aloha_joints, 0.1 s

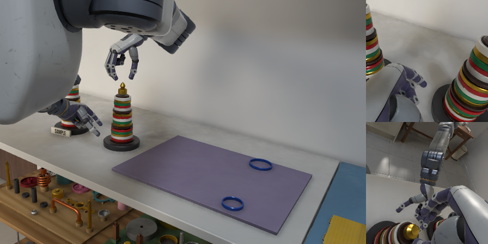R joints 77 3 -54 31 90 -102 -97, 635 -43 241, 0 0 -100, -57 82 0, 37, tips 15 21 125, 24 73 125, 6 72 125, -10 40 66, -22 39 60. L joints 37 30 -65 88 11 -35 103, 613 35 60, 19 -67 -72, -96 -28 0, 53, tips 15 0 124, 15 -93 125, 6 -44 75, -10 -40 66, -21 -39 60. Torso joints 802. Base. Camera -427 -375 468, 94 11 -32, 14 -99 7
[0.651, 0.528, -1.138, 1.534, 0.192, -0.612, 1.789, 0.55, 0.015, 0.000, 0.124, 0.015, -0.093, 0.125, 0.006, -0.044, 0.075, -0.010, -0.040, 0.066, -0.021, -0.039, 0.060, 1.341, 0.052, -0.944, 0.546, 1.570, -1.775, -1.688, 0.39, 0.015, 0.021, 0.125, 0.024, 0.073, 0.125, 0.006, 0.072, 0.125, -0.010, 0.040, 0.066, -0.022, 0.039, 0.060, 0.802, 0.000, 0.000, 0.000]

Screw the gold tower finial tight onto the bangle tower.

[0.652, 0.513, -1.138, 1.522, 0.187, -0.613, 1.789, 0.55, 0.015, 0.000, 0.124, 0.015, -0.093, 0.125, 0.006, -0.044, 0.075, -0.010, -0.040, 0.066, -0.021, -0.039, 0.060, 1.337, 0.050, -0.945, 0.542, 1.568, -1.771, -1.693, 0.39, 0.015, 0.021, 0.125, 0.024, 0.073, 0.125, 0.006, 0.073, 0.125, -0.010, 0.040, 0.065, -0.021, 0.039, 0.059, 0.802, 0.000, 0.000, 0.000]
